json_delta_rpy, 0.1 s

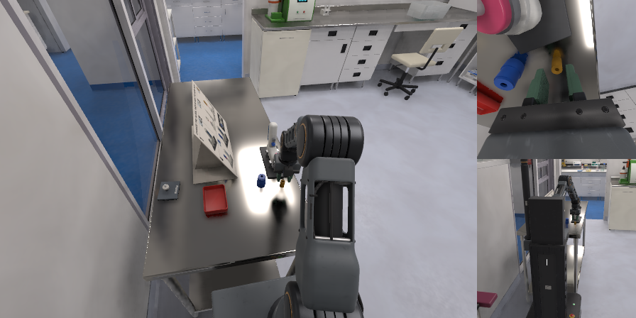R 540 -124 59, 0 0 -100, -21 -98 0, 31. Base. Head -10 45. Camera 20 152 720, 70 -12 -71, -17 -99 0

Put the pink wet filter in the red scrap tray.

{"arm": {"position": {"x": 11.3, "y": -0.4, "z": 18.6}, "grip": 0.40}}
